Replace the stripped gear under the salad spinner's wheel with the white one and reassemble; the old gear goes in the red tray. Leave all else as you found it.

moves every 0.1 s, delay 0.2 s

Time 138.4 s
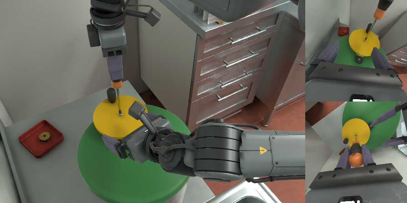C548 R476623379500600500529500404033e459506440 L481646357445551566577499564094e594604312

R500499500
hold
hold
R499500500
hold
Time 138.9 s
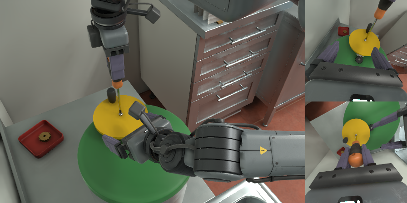C548 R476623380500600500533500405033e460505440 L481646357445551566577499564094e594604312

hold
hold
R500504500
R500507500500504500500
R500505500500524500500e495505497
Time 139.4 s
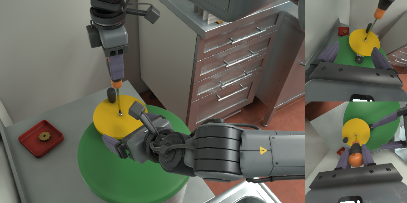C548 R476623379500600500533500405033e460506440 L481646357445551566577499564094e594604312

R500503500500546500500e489508499
R499503500500556500500
R499503500500559500500
R499503502499559500500e483512499
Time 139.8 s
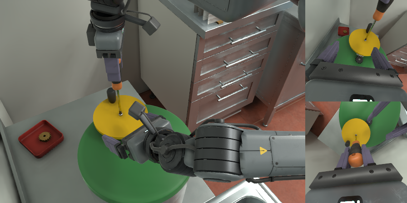C548 R476624379500600501486501401033e457508439 L481647357445551566577499564094e594604312

R501503501499558501500
R501503500500559501500
R499503500500559500500
R500503501499559500500e486513500
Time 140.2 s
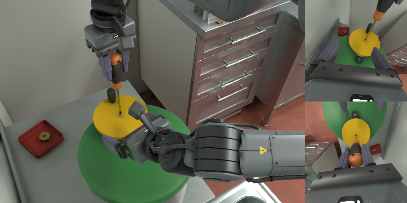C548 R476624380500600500414500449033e450512439 L481646357445551566577499564094e594603312

R499503501499559500500
R499503500500558500500
R499502500500558500500e490513497
R500502500500559501500
